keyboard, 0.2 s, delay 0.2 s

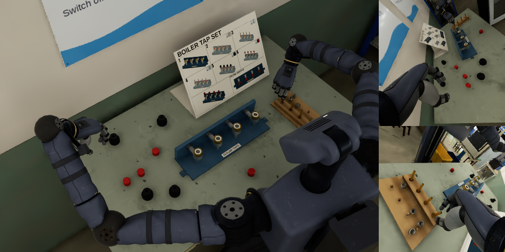R 398 1266 1070, 0 100 0, -41 0 -91, 10, tips 15 29 124, 15 64 125, 6 44 75, -10 40 66, -21 39 60. L -287 1045 676, 0 100 0, -62 0 -78, 35, tips 15 -22 124, 24 -72 125, 6 -72 126, -10 -40 66, -21 -39 59. Base. Camera 2139, 0 81 58, 100 0 0

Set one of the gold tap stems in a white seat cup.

R> f4 L> x1
